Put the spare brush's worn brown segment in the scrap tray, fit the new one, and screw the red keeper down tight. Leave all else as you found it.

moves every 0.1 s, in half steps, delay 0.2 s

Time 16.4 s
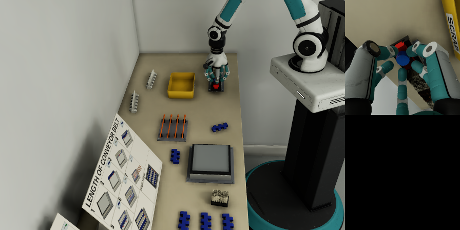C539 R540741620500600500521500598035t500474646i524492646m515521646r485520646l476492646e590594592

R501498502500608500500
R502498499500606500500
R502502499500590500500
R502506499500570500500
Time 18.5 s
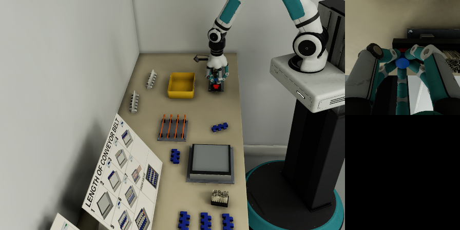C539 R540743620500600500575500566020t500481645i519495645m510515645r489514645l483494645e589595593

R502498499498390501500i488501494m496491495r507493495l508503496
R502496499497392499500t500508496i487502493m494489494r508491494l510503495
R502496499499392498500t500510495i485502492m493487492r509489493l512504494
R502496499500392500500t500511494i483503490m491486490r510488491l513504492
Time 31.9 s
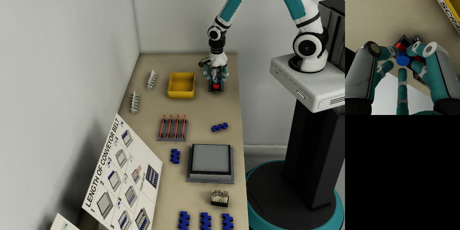C539 R540741620500600500549500587034t500475647i525492647m515520646r485521646l475492647e590594592

R502500499500592500500
R502504499500570500500
R500508500500544500500
R501508502500522500500
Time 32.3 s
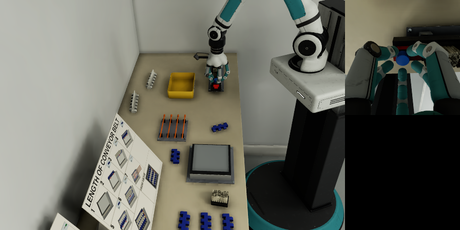C539 R541741620500600500594500535034t500475647i525492647m515520646r485521646l475492647e590594592

hold
R502500499
hold
hold
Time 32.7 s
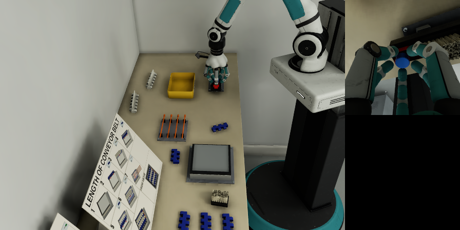C539 R541743620500600500598500520034t500475647i525492647m515520646r485521646l475492647e589595593

Rt500501500i499501500m500499500l502500500
Rt500505500i495502500m498496500r502497500l505501500
R501500502500494500500t500508500i492503500m496494500r504494500l508502500
R501500502500482500500t500505500i492502500m494492500r506492500l505502500
R502498499500448500500t500503500m497496500r503496500l506502500
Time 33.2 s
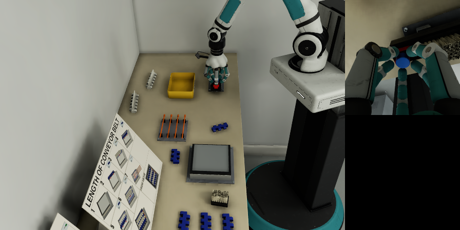C539 R540743620500600500598500522028t500479647i521493647m513518647r486519647l479493647e589595593

R502498499500412500500t500500499i499500499m500500499r503496500l501501499
R502498499500396500500t500505497i493502496m496495496r503496497l506502496
R502498499500392500500t500511495i485504492m492488492r507490493l513505492
R502498499501392502500t500514493i480505489m490484490r510486490l517506490
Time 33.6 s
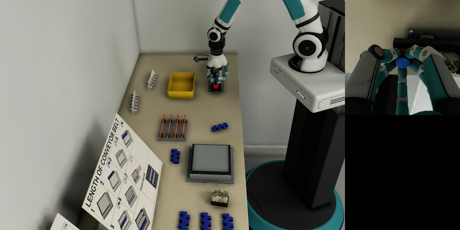C539 R540743620500600500578500562023t500480647i519494648m511516647r489515647l482494647e589595593

R502498499500392500500t500511495i483504491m491486492r509488492l514505493
R502496499500392500500t500512494i482504490m490484490r510487491l516505491
R502496499500390500500t500513493i480505488m489482488r511485489l517506490
R502496499500392500500t500514492i479505487r512484488l518506489
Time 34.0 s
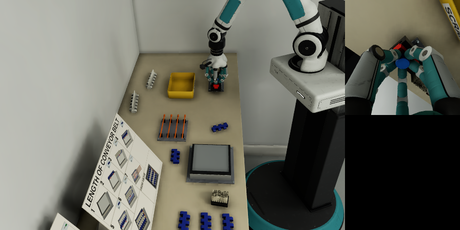C539 R540743620500600500501500600021t500482646i518495647m510516647r489515646l483494646e589595593

R502496499500392500500
R502496499500392500500i479505488r512485488
R502496499500392500500
R502496499500392500500
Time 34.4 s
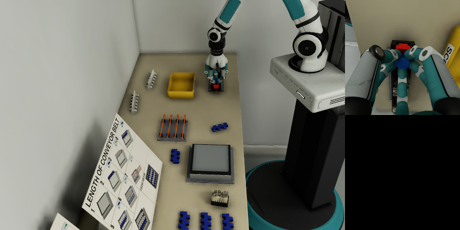C539 R540743620500600500429500570020t500482646i518495647m510515647r489514646l483494646e589595593

R502496499500392500500
R502496499500392500500
R502496499500390500500
R503496498500390500500
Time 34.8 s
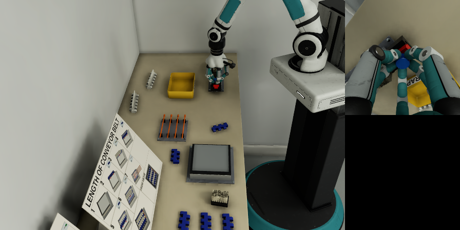C539 R540743620500600500400500508020t500482646i517495647m510515647r489514646l483494646e589595593

R503496498500392500500
R503496498500392500500m490481488r513485489
R503496498500392500500
R503496498500392500500
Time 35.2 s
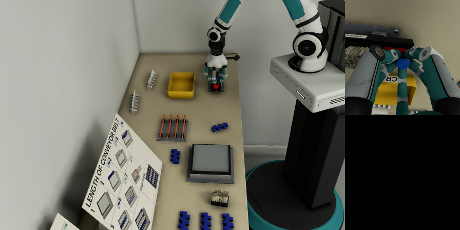C539 R540743620500600500425500434020t500482646i517495647m510515647r489514646l483494646e589595593

R503496498500392500500
R503496498500392500500
R503496498500392500500
R503494498500392500500
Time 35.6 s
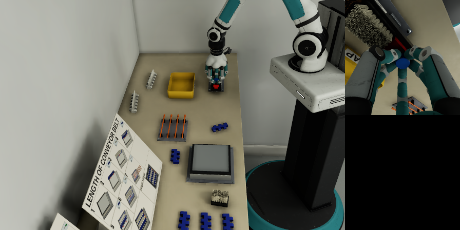C539 R540743620500600500504500400020t500482646i517495647m510515647r489514646l483494646e589595593

R503494498500396500500
R504496499500418500500
R504496499500444500500
R504494499498472501500
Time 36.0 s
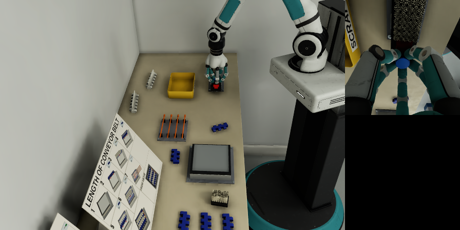C539 R540743620500600500565500424020t500482646i518495647m511515647r489514646l483494646e589595593

hold
R504496499500500500500
hold
hold
